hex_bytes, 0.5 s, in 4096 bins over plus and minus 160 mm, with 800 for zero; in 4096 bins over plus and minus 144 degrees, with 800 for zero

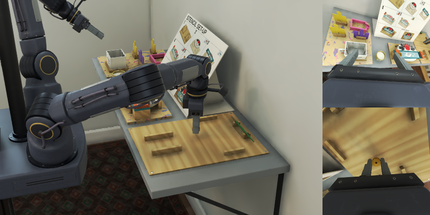R 107 800 1371, 0 100 0, -12 0 -99, 25. L -266 656 1910, 79 61 -6, 13 -27 -95, 106. Base. Camera 838, -1 47 88, 100 1 0

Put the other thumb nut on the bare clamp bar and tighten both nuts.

43062B5707FC7FE69DFFF6A9C31B567496A38709DB800800800
